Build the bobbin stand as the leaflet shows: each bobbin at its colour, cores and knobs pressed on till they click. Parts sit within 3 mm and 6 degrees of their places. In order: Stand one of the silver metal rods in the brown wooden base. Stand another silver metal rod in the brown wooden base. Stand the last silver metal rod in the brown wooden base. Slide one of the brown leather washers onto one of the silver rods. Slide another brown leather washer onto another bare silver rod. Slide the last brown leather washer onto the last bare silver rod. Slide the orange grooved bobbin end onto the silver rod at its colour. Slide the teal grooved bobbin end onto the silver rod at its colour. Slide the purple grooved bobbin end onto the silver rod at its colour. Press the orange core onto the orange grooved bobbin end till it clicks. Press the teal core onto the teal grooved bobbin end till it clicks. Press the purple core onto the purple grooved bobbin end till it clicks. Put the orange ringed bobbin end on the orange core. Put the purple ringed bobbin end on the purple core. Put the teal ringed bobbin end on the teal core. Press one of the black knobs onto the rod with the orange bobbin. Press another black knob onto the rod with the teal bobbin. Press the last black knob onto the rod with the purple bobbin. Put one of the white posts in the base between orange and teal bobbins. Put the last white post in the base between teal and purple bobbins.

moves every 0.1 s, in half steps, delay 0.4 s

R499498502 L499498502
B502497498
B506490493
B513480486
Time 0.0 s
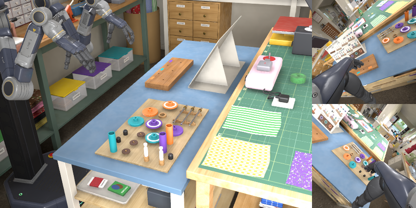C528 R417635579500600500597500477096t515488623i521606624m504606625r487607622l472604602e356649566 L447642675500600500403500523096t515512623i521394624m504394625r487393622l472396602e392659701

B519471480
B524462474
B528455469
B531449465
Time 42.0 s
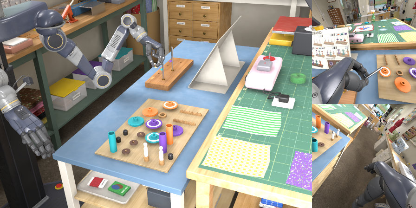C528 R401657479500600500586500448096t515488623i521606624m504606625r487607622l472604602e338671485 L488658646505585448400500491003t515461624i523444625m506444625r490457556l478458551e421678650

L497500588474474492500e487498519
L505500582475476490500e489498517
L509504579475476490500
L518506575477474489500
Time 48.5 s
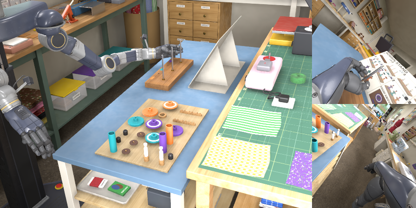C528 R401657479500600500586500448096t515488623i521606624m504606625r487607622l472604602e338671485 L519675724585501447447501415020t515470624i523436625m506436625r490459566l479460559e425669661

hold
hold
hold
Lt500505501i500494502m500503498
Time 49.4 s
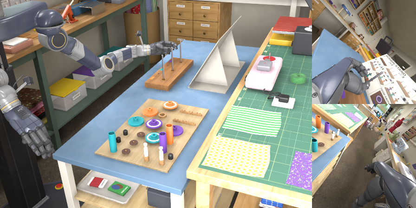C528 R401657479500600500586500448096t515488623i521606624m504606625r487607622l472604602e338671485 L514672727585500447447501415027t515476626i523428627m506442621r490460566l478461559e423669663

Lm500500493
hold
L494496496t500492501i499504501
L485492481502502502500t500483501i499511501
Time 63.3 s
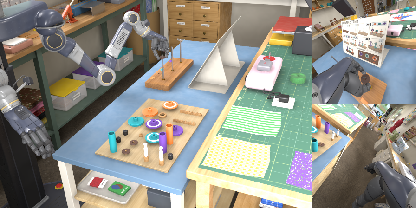C528 R401657479500600500586500448096t515488623i521606624m504606625r487607622l472604602e338671485 L499667667515594470412499452016t515475624i515433625m506456566r490459559l478460554e424677645

L498548500
L498530500
L498512500e490506503
hold
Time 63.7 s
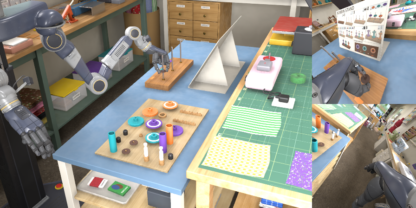C528 R401657479500600500586500448096t515488623i521606624m504606625r487607622l472604602e338671485 L499683667515594469412499452016t516475624i515433625m506456566r490459559l478460554e414684641

hold
hold
Lt500497500i500503500
Lt500499500i500501500
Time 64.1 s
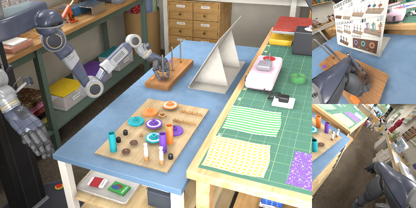C528 R401657479500600500586500448096t515488623i521606624m504606625r487607622l472604602e338671485 L499689667515594470412499453016t516475624i515433625m506456566r490459559l478460554e412686640

Lt500501500i500499500
Lt500502500i500498500
Lt500504500i500496500
Lt500505500i500494500m500500501r500500501
Li500493500m500500504r500501503l500501502
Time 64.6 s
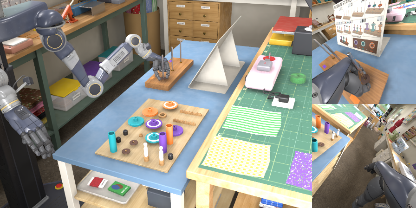C528 R401657479500600500586500448096t515488623i521606624m504606625r487607622l472604602e338671485 L498689667515594470412499452017t515476624i515432625m506456566r490459559l478460554e412686640

Lm500500506r500501505l501502503
Li500498500m500500505
Lm500500503l501500502
Lm500500502r500500502
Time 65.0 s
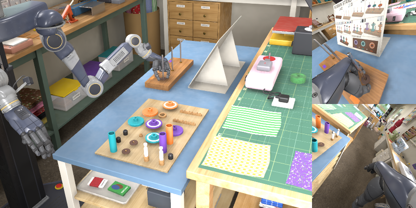C528 R401657479500600500586500448096t515488623i521606624m504606625r487607622l472604602e338671485 L499689667515594470412499452025t515481624i515426625m506457568r490459560l478460555e412686640

Ll500500501
L498492500l500500501
L498470500r500500501l500500501
L498442500
L498414500l500499501
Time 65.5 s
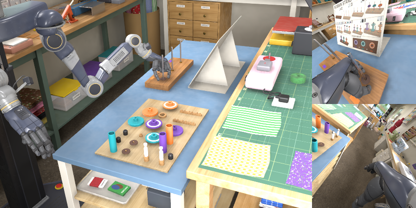C528 R401657479500600500586500448096t515488623i521606624m504606625r487607622l472604602e338671485 L499689667515594470412499452026t515482624i515424625m506457574r490460565l479461558e412686640

L498398500
L498390500
L496390492
L492396473
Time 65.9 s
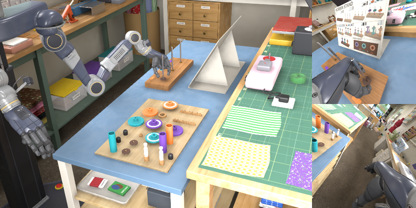C528 R401657479500600500586500448096t515488623i521606624m504606625r487607622l472604602e338671485 L498678667516594470412499452026t515482624i515424625m506457574r490460566l479461559e418682643

L487412451
L480446425
L476482402
L474512396
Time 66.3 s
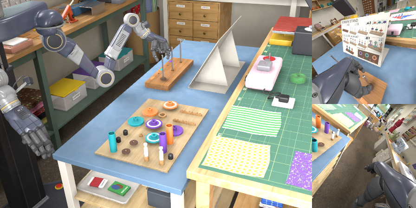C528 R401657479500600500586500448096t515488623i521606624m504606625r487607622l472604602e338671485 L498655664516594470412499452026t515482624i515424625m506457574r490460566l479461560e430671648

L476526398
L476532398500502500500e470534460
L474532398
L474534400
